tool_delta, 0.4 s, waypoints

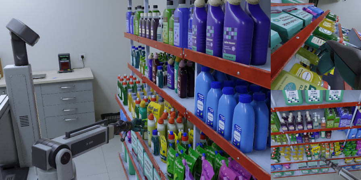R 35 747 1678, 92 35 18, -19 0 98, 32, tips 16 24 122, 21 72 123, 4 70 123, -12 66 120, -28 70 108. Base. Camera 832, -1 27 96, 100 4 0

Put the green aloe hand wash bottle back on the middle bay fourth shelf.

R497500499500500500485t501517495i500489498m500492497r499500500l501503500 B500500500
